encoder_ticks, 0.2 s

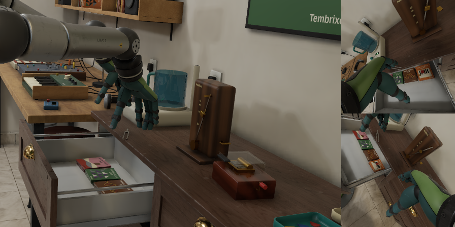R joints 65 66 -74 114 80 -59 5, 472 -242 152, -15 -5 -99, 73 67 -15, 96, tips 15 -12 123, 21 106 124, 4 106 125, -13 107 122, -28 104 102. L joints 63 19 -75 110 39 -115 103, 470 35 149, -14 -2 -99, -87 -48 14, 96, tips 15 12 123, 21 -106 124, 4 -106 125, -13 -107 122, -28 -104 102. Camera 281 -1329 444, 26 94 -23, 97 -24 9
2787,2805,1203,3345,2953,1381,2103,96,15,-12,123,21,106,124,4,106,125,-13,107,122,-28,104,102,2764,2269,1191,3299,2492,741,3224,96,15,12,123,21,-106,124,4,-106,125,-13,-107,122,-28,-104,102

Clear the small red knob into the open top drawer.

done
